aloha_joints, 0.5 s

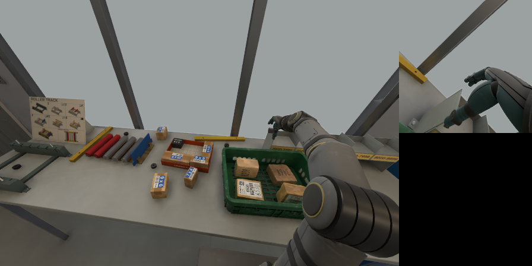R joints 32 14 16 86 19 26 -31, 609 -124 1058, 33 -5 -94, 95 0 33, 78, tips 13 -6 104, 18 84 106, 4 84 105. Torso joints 456. Base. Camera 26 169 1443, 80 10 -60, 12 -99 0
[0.555, 0.252, 0.286, 1.506, 0.339, 0.459, -0.549, 0.97, 0.013, -0.006, 0.104, 0.018, 0.084, 0.106, 0.004, 0.084, 0.105, 0.456, 0.000, 0.000, 0.000]

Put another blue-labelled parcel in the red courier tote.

[0.483, 0.243, 0.041, 1.479, 0.162, 0.460, -0.061, 0.97, 0.013, -0.006, 0.105, 0.018, 0.084, 0.106, 0.004, 0.084, 0.105, 0.456, 0.000, 0.000, 0.000]
